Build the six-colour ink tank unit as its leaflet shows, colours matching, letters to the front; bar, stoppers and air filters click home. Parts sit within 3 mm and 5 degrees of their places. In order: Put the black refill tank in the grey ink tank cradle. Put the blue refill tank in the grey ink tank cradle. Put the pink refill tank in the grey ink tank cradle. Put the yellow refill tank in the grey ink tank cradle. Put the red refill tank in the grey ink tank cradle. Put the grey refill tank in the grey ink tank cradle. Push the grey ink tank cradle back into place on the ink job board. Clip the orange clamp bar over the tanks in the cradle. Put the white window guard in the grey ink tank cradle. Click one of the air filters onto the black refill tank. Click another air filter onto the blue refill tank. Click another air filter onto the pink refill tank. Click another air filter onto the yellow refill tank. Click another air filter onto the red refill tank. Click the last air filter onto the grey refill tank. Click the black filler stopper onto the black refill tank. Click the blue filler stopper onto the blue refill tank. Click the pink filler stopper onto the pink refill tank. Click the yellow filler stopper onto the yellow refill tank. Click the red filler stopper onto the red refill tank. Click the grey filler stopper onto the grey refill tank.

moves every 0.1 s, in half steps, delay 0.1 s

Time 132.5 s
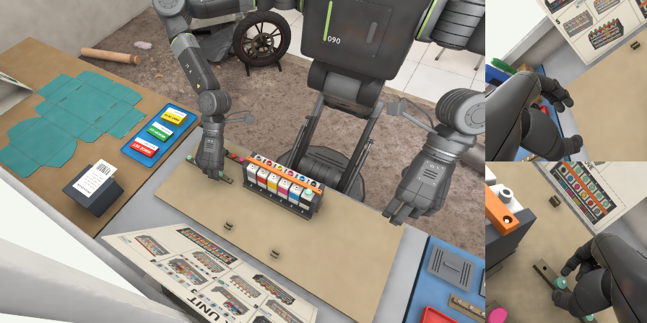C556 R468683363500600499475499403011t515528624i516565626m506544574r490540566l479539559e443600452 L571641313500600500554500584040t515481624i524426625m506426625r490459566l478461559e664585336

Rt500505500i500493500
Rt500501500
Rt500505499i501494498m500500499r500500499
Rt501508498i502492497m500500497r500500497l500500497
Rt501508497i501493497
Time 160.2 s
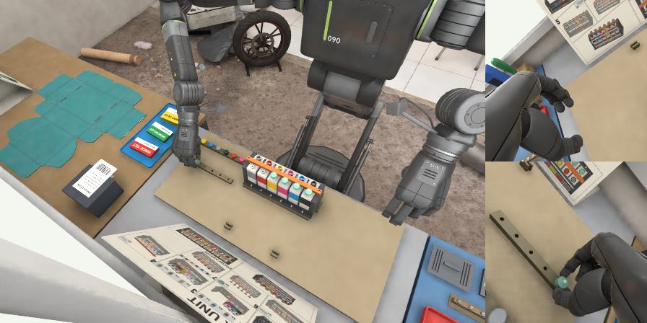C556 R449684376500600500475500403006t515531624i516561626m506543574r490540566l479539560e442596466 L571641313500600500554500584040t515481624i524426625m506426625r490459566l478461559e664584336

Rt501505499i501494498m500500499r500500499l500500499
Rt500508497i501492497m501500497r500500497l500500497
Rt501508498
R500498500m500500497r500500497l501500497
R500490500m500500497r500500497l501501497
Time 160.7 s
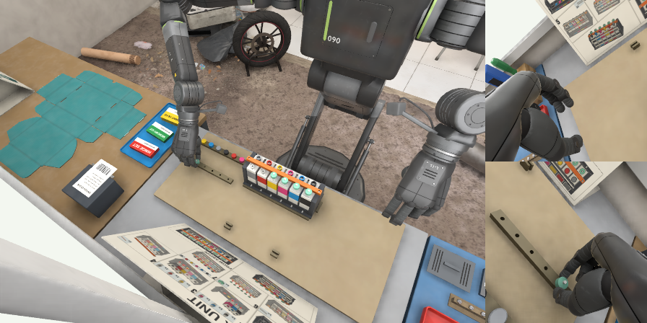C556 R449684376500600500475500403005t515532624i516559625m506543573r490540564l479539558e442596467 L571641313500600500554500584040t515481624i524426625m506426625r490459566l478461559e664584336

R501480501i501493498m500500497
R501462501m500500497r500500497l500501498
R501444501
R500418500t501508498m500500497r500501498l500501498
R504396499500498500500e504462527 Le500502500
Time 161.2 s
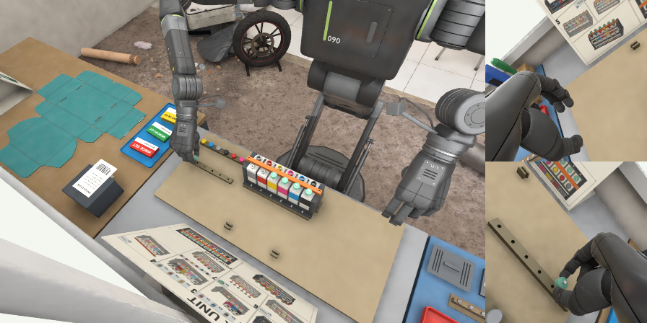C556 R449677376500600500475500403005t515532624i516559625m507544568r490540559l479540554e442594469 L571641313500600500554500584040t515481624i524426625m506426625r490459566l478461559e664584336

R518392493500486500500e506460517
R541408484500472500500m500501498r500501499e504464499
R569444470500454500500
R589478458500442500500
R601498454500434500500
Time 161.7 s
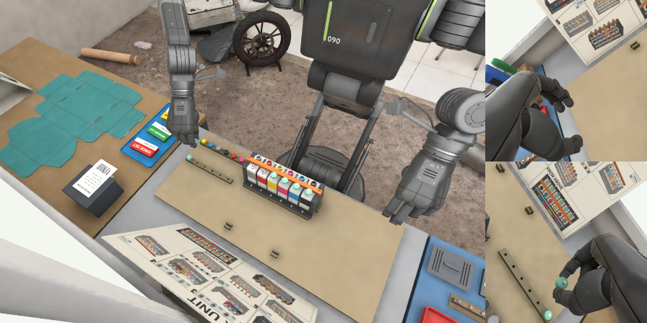C556 R457654372500600500494500400005t515532624i516559625m507545565r490541558l479541552e443585471 L571641313500600500554500584040t515481624i524426625m506426625r490459566l478461559e664585336

R600498453500432500500
R600498455500432500500e505498415
R599498457499432499500e509508411
R603500455499432499500e513518407
R599502457499434499500e520524405
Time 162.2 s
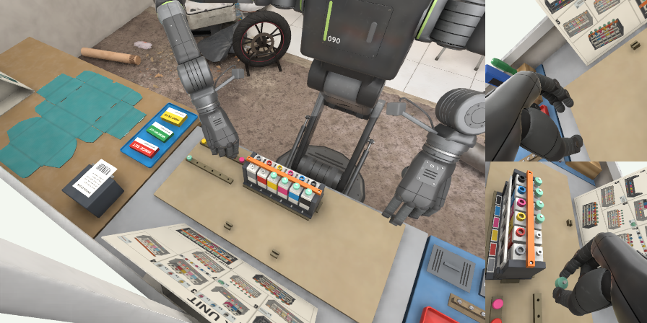C556 R483653360500600500553500415005t515532624i516559625m507545564r490541558l479541552e444584450 L571641313500600500554500584040t515481624i524426625m506426625r490459566l478461559e664584336

R583508464500444500500
R565516471500456500500
R537522486499474499500
R513518498
R499510504
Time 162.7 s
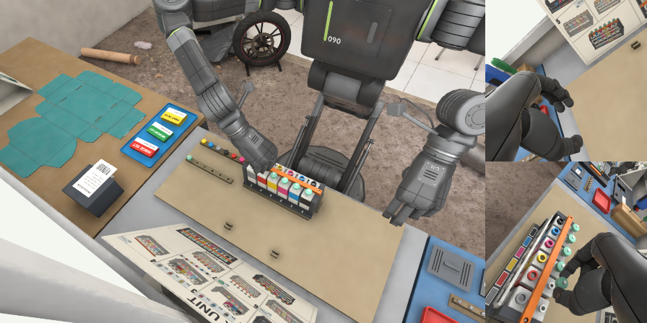C556 R502657351500600500584500446005t515532624i516559625m507545564r490541558l479541552e449591430 L571641313500600500554500584040t515481624i524426625m506426625r490459566l478461559e664585336

hold
hold
hold
hold
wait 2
R500500506
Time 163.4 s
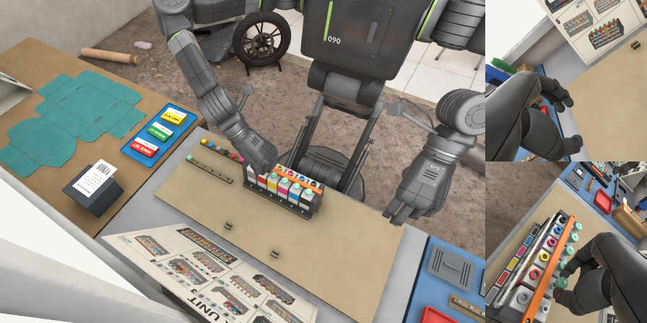C556 R502658351500600500584499446005t515532624i516559625m507545564r490541558l479541552e449592430 L571641313500600500554500584040t515481624i524426625m506426625r490459566l478461559e664585336

hold
hold
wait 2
R501502501
R501506501
R500508503
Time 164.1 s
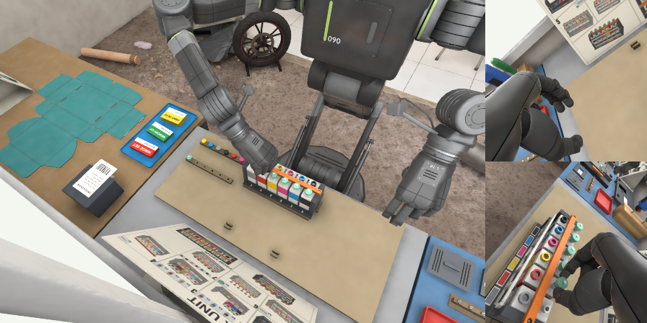C556 R502659351500600499584499446005t515532624i516559625m507545564r490541558l479541552e449592430 L571641313500600500554500584040t515481624i524426625m506426625r490459566l478461559e664585336

R500508503
R499506501
hold
R500500503
hold
R500498503
